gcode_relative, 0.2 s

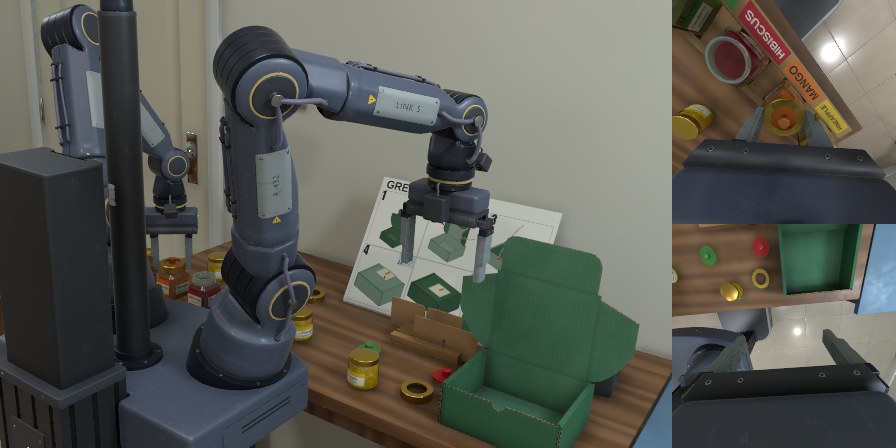R 230 -398 293, 0 0 -100, 0 -100 0, 110. L 305 278 98, 0 0 -100, -69 73 0, 56. Base. Camera -708 -857 686, 78 54 -31, 58 -81 4

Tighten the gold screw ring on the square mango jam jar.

T2 G91 G1 X-0.1 Y0.1 Z0.5 A0.0 B0.0 C0.1 S44.5
